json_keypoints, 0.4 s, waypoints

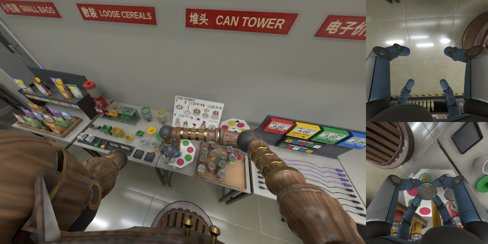R 471 198 98, -1 -1 -100, 100 1 -1, 49, tips 0 -34 178, 35 0 178, 0 35 177, -34 0 178. L 79 782 26, 0 0 -100, 64 -77 0, 120, tips 0 70 179, 69 0 179, 0 -69 179, -69 0 179. Base. Camera 110 22 934, 63 15 -76, 23 -97 0
{"right": {"points": [471.6, 198.6, 217.9, 436.4, 197.5, 98.1, 505.7, 198.5, 97.7], "thumb": [0.0, -34.3, 177.9], "index": [34.6, -0.4, 177.6], "middle": [0.0, 34.6, 177.3], "ring": [-34.4, 0.3, 177.8]}, "left": {"points": [79.7, 782.6, 146.2, 124.5, 728.5, 26.3, 34.5, 835.7, 26.1], "thumb": [0.0, 70.2, 179.1], "index": [69.4, 0.0, 179.0], "middle": [0.0, -69.4, 179.1], "ring": [-69.4, 0.0, 179.0]}, "base": [0.0, 0.0, 0.000]}

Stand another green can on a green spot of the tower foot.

{"right": {"points": [449.4, 172.9, 249.8, 405.0, 166.1, 129.9, 493.6, 178.7, 129.8], "thumb": [0.0, -45.2, 178.8], "index": [45.3, -0.4, 178.7], "middle": [0.0, 45.1, 178.2], "ring": [-45.0, 0.3, 178.7]}, "left": {"points": [79.9, 782.6, 146.4, 124.9, 728.3, 26.5, 34.5, 836.1, 26.3], "thumb": [0.0, 70.0, 179.1], "index": [69.8, 0.0, 179.1], "middle": [0.0, -69.8, 179.1], "ring": [-69.8, 0.0, 179.1]}, "base": [-0.1, 0.1, 0.000]}
